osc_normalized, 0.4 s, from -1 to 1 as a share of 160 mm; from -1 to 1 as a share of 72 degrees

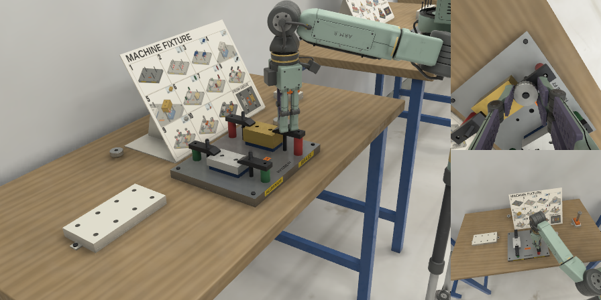R 433 505 103, 0 0 -100, -80 61 0, 34. Base. Camera -125 1436 581, 56 -69 -45, -80 -60 -6

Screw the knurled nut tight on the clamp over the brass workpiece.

[0.004, 0.001, 0.000, 0.003, -0.003, 0.002, 0.18, 0.000, 0.000, 0.000]
